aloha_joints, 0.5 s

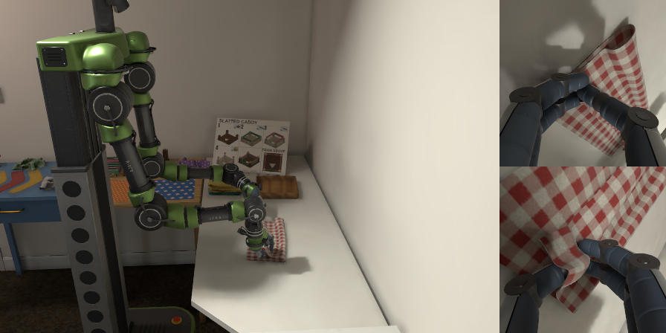R joints -5 7 86 2 -92 -50, 561 -105 26, 39 55 -74, 43 60 67, 0, tips 0 -3 141, 12 5 144, -12 4 144. L joints 8 -4 88 74 -52 95, 556 143 31, 40 -39 -83, 60 -58 56, 0, tips 0 3 143, 12 -3 145, -12 -7 146. Torso joints 666. Base. Camera 427 -1431 914, 5 92 -38, 100 -5 0
[0.142, -0.073, 1.540, 1.293, -0.913, 1.657, 0.00, 0.000, 0.003, 0.143, 0.012, -0.003, 0.145, -0.012, -0.007, 0.146, -0.086, 0.117, 1.505, 0.029, -1.600, -0.865, 0.00, 0.000, -0.003, 0.141, 0.012, 0.005, 0.144, -0.012, 0.004, 0.144, 0.666, 0.000, 0.000, 0.000]

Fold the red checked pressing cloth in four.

[0.152, -0.093, 1.559, 1.295, -0.930, 1.652, 0.00, 0.000, -0.005, 0.139, 0.012, 0.002, 0.143, -0.012, 0.002, 0.142, -0.087, 0.082, 1.545, 0.027, -1.598, -0.865, 0.00, 0.000, 0.015, 0.130, 0.012, -0.012, 0.136, -0.012, -0.011, 0.136, 0.666, 0.000, 0.000, 0.000]
